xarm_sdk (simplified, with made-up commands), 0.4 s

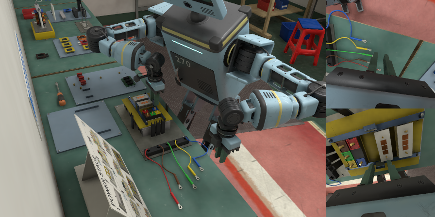R 279 -73 89, 0 0 -100, -34 -94 0, 36. L 403 390 143, 1 0 -100, 32 95 0, 17. Base. Camera 1084 724 911, -58 -54 -61, -69 72 3
right.set_servo_cartesian([279.0, -73.2, 88.8, -179.9, -0.1, -19.8])
right.set_gripper_position(278)
left.set_servo_cartesian([403.4, 390.4, 142.7, 179.8, 0.4, 161.3])
left.set_gripper_position(134)
base.move(0.0, 0.0, 0.0)

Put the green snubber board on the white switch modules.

right.set_servo_cartesian([282.3, -80.6, 117.8, -179.9, 0.6, -19.8])
left.set_servo_cartesian([403.4, 390.4, 142.6, 179.8, 0.4, 161.3])
base.move(0.1, 0.2, 0.0)
